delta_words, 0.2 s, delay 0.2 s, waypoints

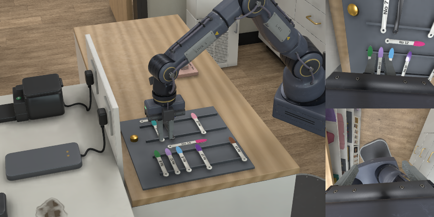R 533 719 1986, 0 100 0, 86 0 51, 110. L -14 921 1338, 0 100 0, 96 0 27, 18. Base. Camera 1000, -1 53 85, 100 2 0

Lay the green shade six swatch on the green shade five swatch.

R right 0 ccw 1 L left 8 down 20 near 78 tipaway 0 B500500499
